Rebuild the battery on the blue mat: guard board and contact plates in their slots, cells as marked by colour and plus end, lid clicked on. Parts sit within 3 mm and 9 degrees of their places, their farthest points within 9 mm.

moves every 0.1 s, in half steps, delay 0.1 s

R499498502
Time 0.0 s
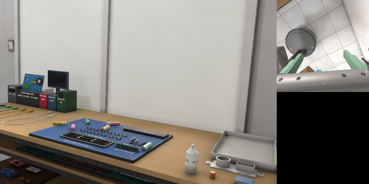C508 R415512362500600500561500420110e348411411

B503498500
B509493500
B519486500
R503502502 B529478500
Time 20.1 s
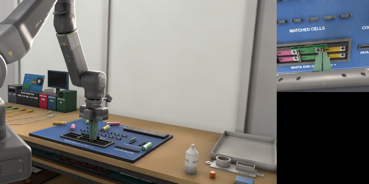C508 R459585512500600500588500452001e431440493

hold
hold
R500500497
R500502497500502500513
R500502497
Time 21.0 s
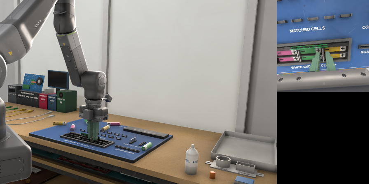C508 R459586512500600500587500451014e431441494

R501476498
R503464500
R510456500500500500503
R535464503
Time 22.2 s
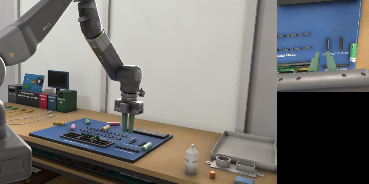C508 R495580517499600500587501451017e449446487

R510510500
R500504500
hold
hold
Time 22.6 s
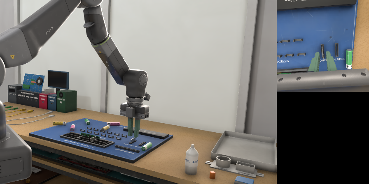C508 R499583518500600500587500451017e452450489

hold
R500506497
R500514497
R500516497
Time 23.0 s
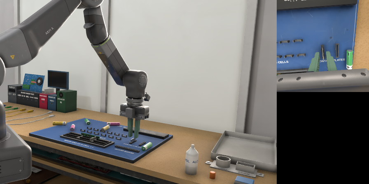C508 R499585518500600500587500451017e452451489

R498512499500500500483
R498506499
hold
hold
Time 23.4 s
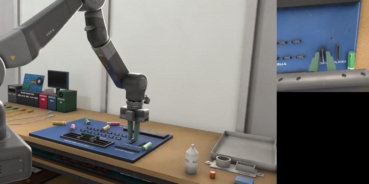C508 R499587518500600500587500451001e453452490

R498496499
R498486499
R498474499
R497460498
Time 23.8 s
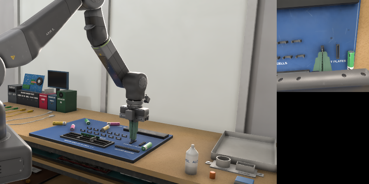C508 R499584518500600500587500451001e452450489

R487452498
R460460500
R432476502
R400490504
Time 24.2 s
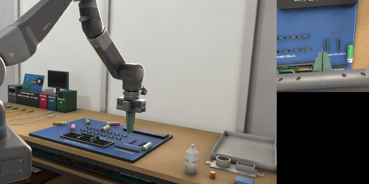C508 R491576518500600500587500451001e445443487

R382496505
R375498505
R373500504
R376506503
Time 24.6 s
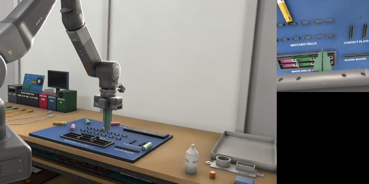C508 R465576520500600500587500451001e430437490

R383512503
R407516501
R436518500
R467514498
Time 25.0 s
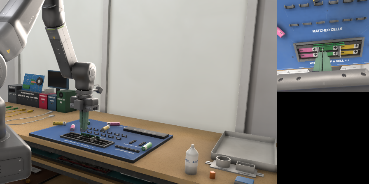C508 R445579521500600500587500451001e419436494

R488506499
hold
hold
hold
hold
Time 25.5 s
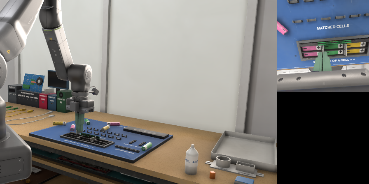C508 R444580521500600500587500451001e418437495

hold
R502500497
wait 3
R497504498500502500500
R497512498
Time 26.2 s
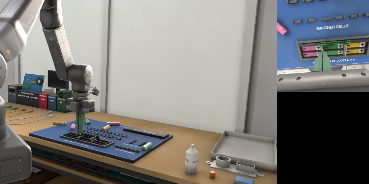C508 R444581521500600500587500451001e418437495

R498514496
R500512497
R501508498
hold
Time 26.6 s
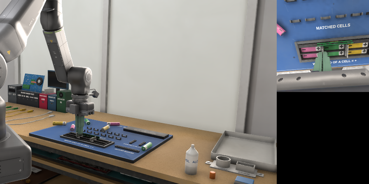C508 R444584520500600500587500451001e419439497

R500500500
R500500497
hold
R501502496
R501504496
R500504497
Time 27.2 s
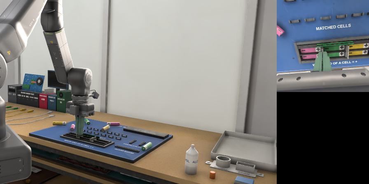C508 R444584521500600500587500451001e419439497

R500506497
R500506497
hold
hold
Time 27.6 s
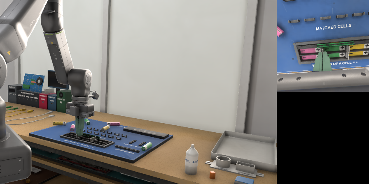C508 R444585521500600500587500451001e419440498

R500508497
R500512497
R500514497
R500514497
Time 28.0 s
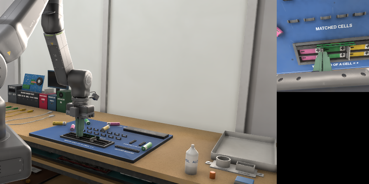C508 R444586521500600500587500451001e420441498

hold
hold
R500504497
R500494497
hold
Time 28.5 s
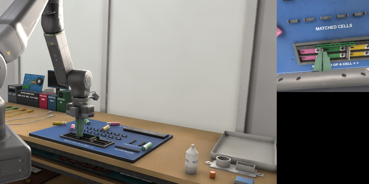C508 R444586521500600500587500451001e420441498

R500494497
hold
hold
R500500497
R500504497501500498513
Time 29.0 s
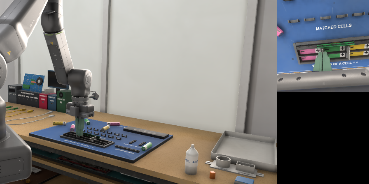C508 R444585521500600500587500451001e419440498

hold
hold
hold
hold
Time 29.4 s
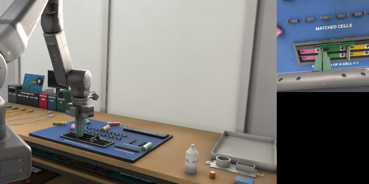C508 R444586521500600500587500451012e419440498

hold
R500496497
R500488497
R501478498500500500540
